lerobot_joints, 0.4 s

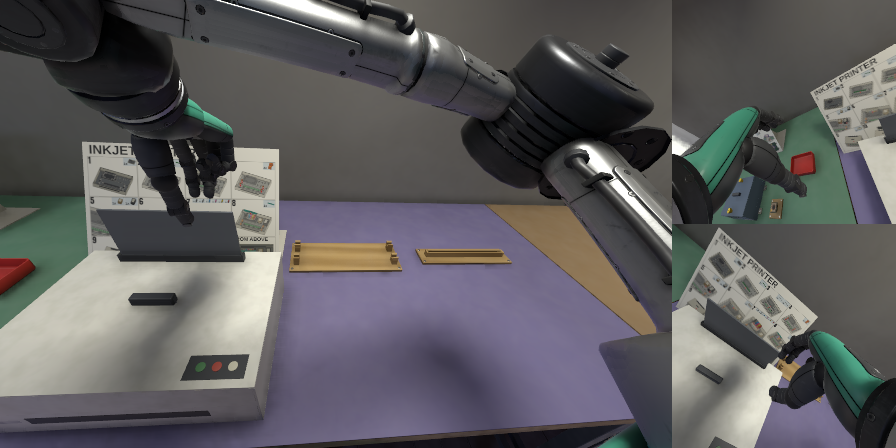R joints 125 16 -82 102 74 -102 92, 476 44 285, 8 1 -100, 98 -19 8, 45, tips 15 17 124, 24 77 125, 6 77 126, -10 40 66, -21 39 60. L joints 77 69 -18 104 68 -89 20, 532 395 375, 34 1 -94, -94 -1 -34, 96, tips 15 12 123, 21 -106 124, 4 -106 125, -13 -107 122, -28 -104 102. Torso joints 196. Base. Camera 170 -30 439, 77 -30 -56, -32 -94 6
{"right_j1.pos": 125.1, "right_j2.pos": 16.1, "right_j3.pos": -82.5, "right_j4.pos": 101.7, "right_j5.pos": 74.2, "right_j6.pos": -102.0, "right_j7.pos": 92.5, "right_grip.pos": 47, "right_thumb_x.pos": 15.0, "right_thumb_y.pos": 16.7, "right_thumb_z.pos": 124.4, "right_index_x.pos": 24.0, "right_index_y.pos": 76.6, "right_index_z.pos": 125.1, "right_middle_x.pos": 6.2, "right_middle_y.pos": 77.0, "right_middle_z.pos": 125.5, "right_ring_x.pos": -9.8, "right_ring_y.pos": 39.9, "right_ring_z.pos": 66.2, "right_little_x.pos": -21.2, "right_little_y.pos": 39.0, "right_little_z.pos": 59.6, "left_j1.pos": 77.2, "left_j2.pos": 69.1, "left_j3.pos": -17.6, "left_j4.pos": 104.4, "left_j5.pos": 67.6, "left_j6.pos": -88.8, "left_j7.pos": 19.9, "left_grip.pos": 100, "left_thumb_x.pos": 15.1, "left_thumb_y.pos": 12.0, "left_thumb_z.pos": 123.1, "left_index_x.pos": 21.1, "left_index_y.pos": -105.7, "left_index_z.pos": 124.2, "left_middle_x.pos": 4.0, "left_middle_y.pos": -106.2, "left_middle_z.pos": 125.3, "left_ring_x.pos": -12.5, "left_ring_y.pos": -106.9, "left_ring_z.pos": 121.6, "left_little_x.pos": -28.1, "left_little_y.pos": -104.4, "left_little_z.pos": 102.2, "t1.pos": 196.3, "forward.pos": 0.0, "left.pos": 0.0, "turn_left.pos": 0.0}

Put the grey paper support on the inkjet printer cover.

{"done": true}
